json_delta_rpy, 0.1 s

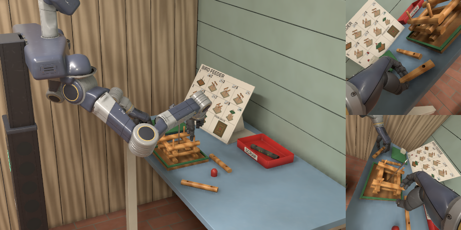R 545 -180 156, 2 8 -100, 34 94 8, 36, tips 15 21 125, 24 72 125, 7 73 126, -10 40 66, -22 40 58. L 458 153 25, 9 -3 -100, -96 27 -10, 17, tips 15 -28 124, 23 -60 125, 6 -60 125, -10 -40 63, -21 -39 57. Base. Camera -254 -1771 1021, 38 84 -40, 91 -41 1

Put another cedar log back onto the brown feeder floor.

{"right": {"position": {"x": 7.2, "y": -8.0, "z": -1.7}, "rotation": {"roll": -0.1, "pitch": 0.2, "yaw": -4.2}}, "left": {"position": {"x": -3.2, "y": -5.6, "z": 18.5}, "rotation": {"roll": 0.0, "pitch": 0.1, "yaw": 1.0}, "grip": 0.02, "little": {"little_x": 0.0, "little_y": -0.5, "little_z": -1.1}}}
